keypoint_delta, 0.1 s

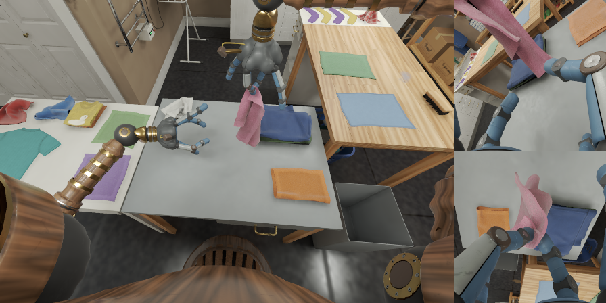R 95 447 530, 0 100 0, 65 0 76, 0, tips 0 -4 177, 116 0 177, 9 14 178, -115 0 177. L -97 613 470, 95 23 22, 22 0 -97, 60, tips 0 40 179, 143 0 160, 0 -39 179, -144 0 159. Base. Head 5 58. Camera 1672, 0 85 53, 100 0 0

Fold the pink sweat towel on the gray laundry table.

R500500500501500498498500500t500530477i500500500m491457464r500500500 L511499507499495482506496492t500500500i503500497m500500500r498500498 B500500500 E500500
